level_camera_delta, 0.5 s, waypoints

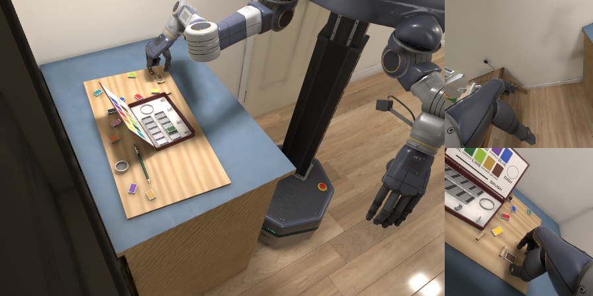R -176 828 1064, 0 100 0, -88 0 -47, 22, tips 15 21 124, 15 72 125, 7 43 74, -10 40 66, -21 39 60. L 401 630 408, 0 100 0, 51 0 86, 96, tips 15 12 123, 21 -106 124, 4 -106 125, -13 -107 122, -28 -104 102. Base. Camera 877, 6 76 64, 100 -8 0

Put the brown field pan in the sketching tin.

R502502500500500500501t500501500i500500500m499500499r500500500l500500500 L500500500500500500500 B500500500
